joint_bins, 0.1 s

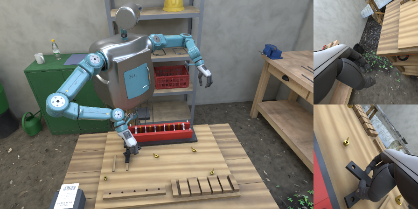R joints 54 70 -91 127 14 -65 92, 384 -308 901, 0 -1 -100, 98 -21 1, 10, tips 18 27 107, 18 60 109, 6 44 63. L joints 48 80 -51 131 52 -66 54, 421 331 1056, 0 0 -100, -100 0 0, 23, tips 15 -28 124, 22 -66 125, 5 -66 125. Torso joints 395. Base. Camera 1002 -763 1716, -57 60 -56, 74 67 -3

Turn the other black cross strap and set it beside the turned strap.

128 137 126 127 129 147 115 0 128 128 128 128 128 128 128 128 128 128 128 128 128 128 128 128 63 128 128 128 128 128 128 128 128 128 128 128 128 128
